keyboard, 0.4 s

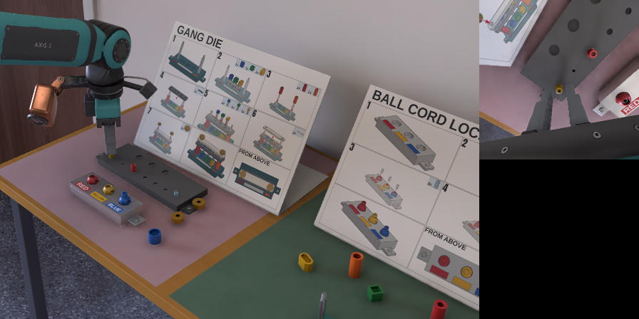R -240 791 1270, 0 100 0, 17 0 -98, 21. Camera 837, 2 54 84, 100 -3 0

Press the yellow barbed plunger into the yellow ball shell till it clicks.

> a1 f8 w1
